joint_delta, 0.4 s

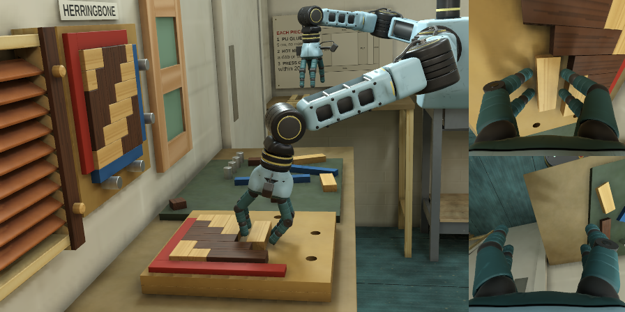R joints 106 45 -93 94 102 -98 -40, 491 -195 249, 0 0 -100, 0 100 0, 112, tips 19 -66 131, 19 66 131, -19 66 131, -19 -66 131. L joints 86 98 -104 69 -78 60 -19, 354 697 65, 25 6 -97, 94 22 26, 40, tips 18 28 131, 19 -29 131, -19 -28 131, -19 28 131. Torso joints 745. Base. Camera -18 1604 462, 41 -88 -24, -91 -40 -7

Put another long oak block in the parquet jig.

R500499500500499500500500 L498459496442533485472501t500500500i500499500m500500500r500501500 B500500500
